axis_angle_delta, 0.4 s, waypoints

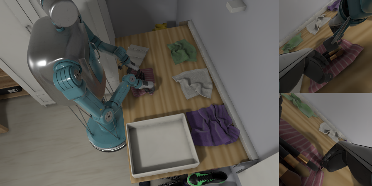R 419 -70 795, 10 1 -100, 99 -12 9, 0, tips 16 42 123, 17 54 124, 3 44 124. L 321 63 826, -27 -12 -96, -96 7 26, 31, tips 15 -24 124, 21 -70 125, 4 -69 125. Base. Camera 328 -798 1915, 1 55 -84, 98 -18 -11

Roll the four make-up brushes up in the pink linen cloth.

right position: 0.0 -0.1 -0.2; rotation: -0.84 0.53 -0.11 0.1; thumb: 0.3 2.6 -1.3; index: 0.3 -1.8 -0.8; middle: 0.2 -0.8 -0.5
left position: -0.1 -0.1 -0.1; gripper: 3.3; thumb: 0.0 0.2 0.0; index: 0.0 -0.2 0.0; middle: 0.0 -0.2 0.0
base: 0.0 -0.1 0.0
